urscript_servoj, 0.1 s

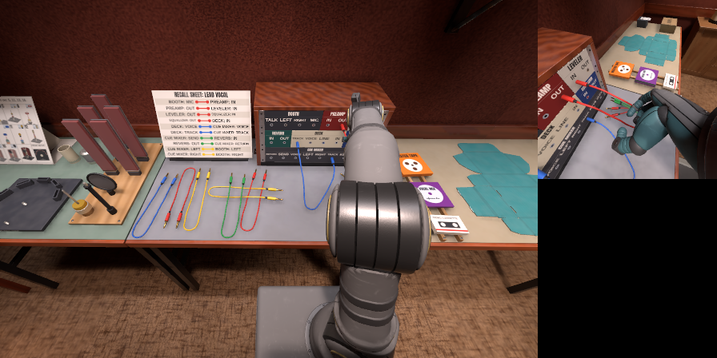R joints -57 15 -74 103 0 41 99, 540 -106 283, 60 26 -75, -4 -93 -36, 14, tips 14 21 90, 14 58 92, 5 37 63. Torso joints 561. Base. Head 0 49. Camera 17 155 711, 66 0 -75, 0 -100 0
servoj([-0.9952, 0.2686, -1.2834, 1.7902, -0.0033, 0.7078, 1.7300])
rq_move(212)
set_thumb([0.014, 0.021, 0.090])
set_index([0.014, 0.058, 0.092])
set_middle([0.005, 0.037, 0.063])
set_torso([0.561])
set_base([0.000, 0.000, 0.0000])
set_head([-0.0017, 0.8515])

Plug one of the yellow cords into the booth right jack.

servoj([-0.9950, 0.2703, -1.2830, 1.7896, -0.0030, 0.7079, 1.7307])
set_base([0.001, 0.048, 0.0000])
